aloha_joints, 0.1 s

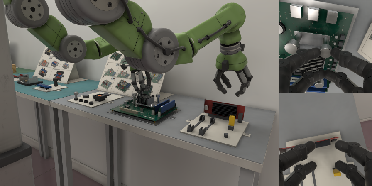R joints 18 -13 56 69 150 106 -131, 569 -336 1020, 42 -7 -90, -17 -99 0, 30, tips 18 -23 147, 18 23 147, -18 23 147, -18 -23 147. L joints -11 18 18 71 150 126 -23, 566 46 961, 4 -25 -97, 99 13 0, 14, tips 19 15 146, 18 -15 146, -18 -6 143, -18 5 143. Torso joints 842. Base. Camera -232 -488 1192, 79 56 -25, 58 -82 1
[-0.183, 0.312, 0.307, 1.243, 2.612, 2.205, -0.402, 0.11, 0.019, 0.015, 0.146, 0.018, -0.015, 0.146, -0.018, -0.006, 0.143, -0.018, 0.005, 0.143, 0.307, -0.226, 0.975, 1.212, 2.617, 1.843, -2.280, 0.23, 0.018, -0.023, 0.147, 0.018, 0.023, 0.147, -0.018, 0.023, 0.147, -0.018, -0.023, 0.147, 0.842, 0.000, 0.000, 0.000]

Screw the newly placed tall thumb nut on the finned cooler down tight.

[-0.182, 0.398, 0.308, 1.107, 2.529, 2.355, -1.018, 0.00, 0.019, 0.003, 0.142, 0.018, 0.001, 0.140, -0.018, -0.001, 0.140, -0.018, 0.000, 0.140, 0.308, -0.227, 0.979, 1.213, 2.615, 1.848, -2.283, 0.24, 0.018, -0.023, 0.146, 0.018, 0.024, 0.147, -0.018, 0.024, 0.147, -0.018, -0.024, 0.147, 0.841, 0.000, 0.000, 0.000]
